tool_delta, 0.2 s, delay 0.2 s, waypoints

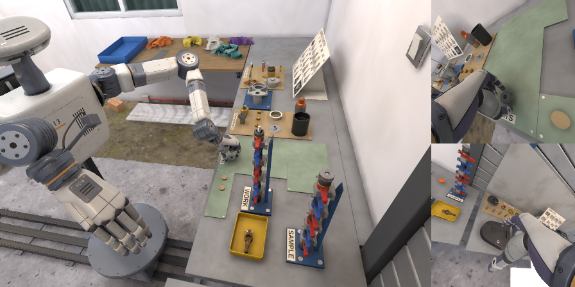R -220 429 258, 0 100 0, 88 0 -48, 96, tips 15 -12 123, 21 106 124, 4 106 125, -13 107 122, -28 104 102. L 4 812 800, 0 100 0, -90 1 -44, 26, tips 15 -18 125, 15 -74 126, 6 -44 74, -10 -40 66, -21 -39 59. Camera 833, -6 67 74, 100 9 0

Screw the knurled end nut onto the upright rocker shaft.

R501500500500500500500 L500500505500500500488t500492500i500511500m500500499r500500500l500500501
